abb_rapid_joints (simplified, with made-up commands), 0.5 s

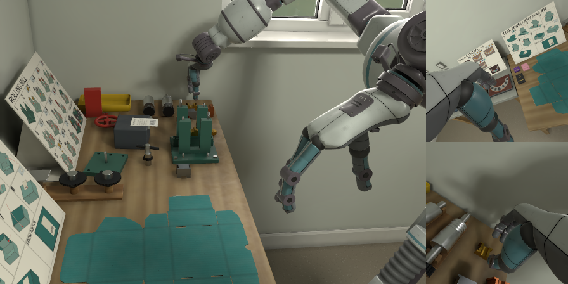R joints 28 113 -46 93 69 -56 114, 400 -922 75, -2 -3 -100, -19 -98 3, 41, tips 22 27 153, 34 88 154, 9 88 154. L joints 8 128 36 134 89 -58 72, 564 209 372, 0 0 -100, -100 0 0, 119, tips 21 13 152, 30 -130 154, 6 -130 154. Torso joints 462. Base. Camera 952 702 758, -33 -82 -47, -94 34 5
T_ROB_R: MoveAbsJ [27.7,112.9,-46.0,93.2,69.1,-56.3,113.8], v10, fine, tool0;
T_ROB_R: g_MoveTo 40.7;
T_ROB_R: Set_thumb [21.8,26.8,153.1];
T_ROB_R: Set_index [33.8,87.8,154.4];
T_ROB_R: Set_middle [9.0,87.9,154.2];
T_ROB_L: MoveAbsJ [7.6,128.1,35.6,134.1,88.8,-57.8,72.3], v10, fine, tool0;
T_ROB_L: g_MoveTo 119.0;
T_ROB_L: Set_thumb [21.4,13.5,151.9];
T_ROB_L: Set_index [30.0,-129.6,153.6];
T_ROB_L: Set_middle [5.8,-130.1,154.5];
Set_torso [461.6];
Set_base [0.0,0.0,0.0];

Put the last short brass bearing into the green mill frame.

T_ROB_R: MoveAbsJ [27.2,111.6,-45.4,92.5,68.6,-57.2,115.0], v20, fine, tool0;
T_ROB_R: g_MoveTo 39.9;
T_ROB_R: Set_thumb [21.8,27.8,153.1];
T_ROB_R: Set_index [32.8,87.8,154.4];
T_ROB_R: Set_middle [9.0,88.7,153.9];
Set_base [0.0,-0.1,0.0];
